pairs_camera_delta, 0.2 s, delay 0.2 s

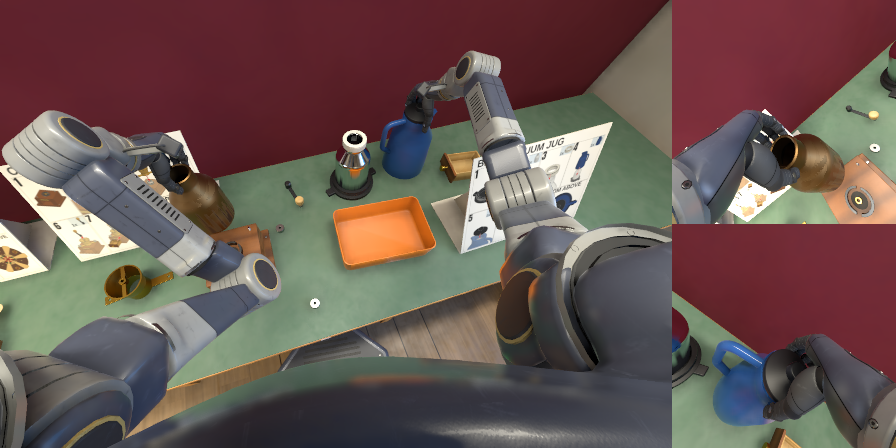R 244 -321 785, -1 45 89, -34 -84 42, 81, tips 15 -3 124, 21 94 125, 4 93 126, -13 89 121, -27 94 107. L -325 -99 541, -1 43 90, 14 89 -43, 49, tips 16 -16 124, 21 -80 125, 4 -80 126, -12 -74 122, -28 -75 109. Base. Head -10 62. Camera 750, 0 -47 -88

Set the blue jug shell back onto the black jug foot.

R: position x=+0 y=+0 z=-1 grip=-19 thumb thumb_x=+2 thumb_y=+43 thumb_z=-4 index index_x=-1 index_y=-23 index_z=+0 middle middle_x=+1 middle_y=-10 middle_z=-1 ring ring_x=+1 ring_y=-6 ring_z=+0 little little_x=+0 little_y=-4 little_z=+2 | L: position x=+0 y=+0 z=-1 rotation rx=+0.0 ry=+0.0 rz=+0.0 grip=-15 thumb thumb_x=+2 thumb_y=-28 thumb_z=-7 index index_x=-1 index_y=+20 index_z=-3 middle middle_x=+0 middle_y=+8 middle_z=-1 ring ring_x=+0 ring_y=+0 ring_z=+0 little little_x=+0 little_y=+0 little_z=+0 | base forward=+0 left=+0 turn_left=+0.0 | head pan=-0.1 tilt=-0.1
